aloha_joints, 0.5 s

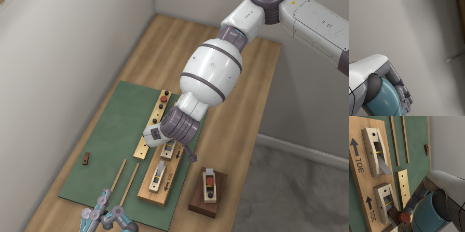R joints 108 35 -114 113 51 -86 43, 633 -160 117, -4 -70 -71, 84 37 -40, 10, tips 22 35 153, 24 76 155, 9 56 79. L joints 15 43 6 132 63 -24 88, 602 223 431, 34 -92 18, -94 -34 0, 0, tips 29 -54 100, 26 -60 154, 8 -54 93. Torso joints 534. Base. Camera 369 444 1130, 22 -54 -81, -92 -38 1
[0.258, 0.754, 0.098, 2.301, 1.101, -0.425, 1.542, 0.00, 0.029, -0.054, 0.100, 0.026, -0.060, 0.154, 0.008, -0.054, 0.093, 1.879, 0.603, -1.996, 1.974, 0.893, -1.495, 0.745, 0.09, 0.022, 0.035, 0.153, 0.024, 0.076, 0.155, 0.009, 0.056, 0.079, 0.534, 0.000, 0.000, 0.000]

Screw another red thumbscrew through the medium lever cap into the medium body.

[0.258, 0.755, 0.098, 2.300, 1.102, -0.424, 1.542, 0.00, 0.029, -0.055, 0.100, 0.026, -0.060, 0.154, 0.008, -0.055, 0.093, 1.860, 0.616, -2.019, 2.046, 0.743, -1.527, 0.862, 0.00, 0.023, 0.048, 0.150, 0.026, 0.062, 0.151, 0.009, 0.056, 0.079, 0.534, 0.000, 0.000, 0.000]
